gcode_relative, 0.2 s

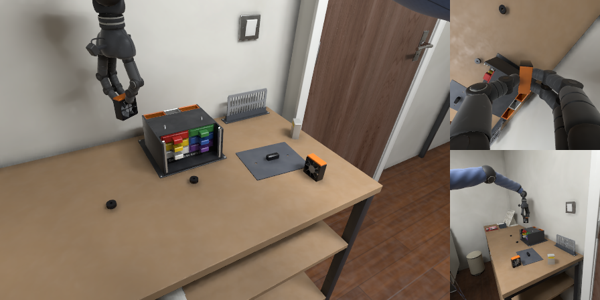R 994 107 1031, 0 0 -100, 87 49 0, 18, tips 0 -20 176, 15 21 177, -15 20 178. Base. Camera 187 274 1388, 70 -44 -56, -51 -86 4

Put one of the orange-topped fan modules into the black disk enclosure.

G91 G1 X23.3 Y-41.2 Z-4.5 A0.3 B0.1 C-12.7 S3.6
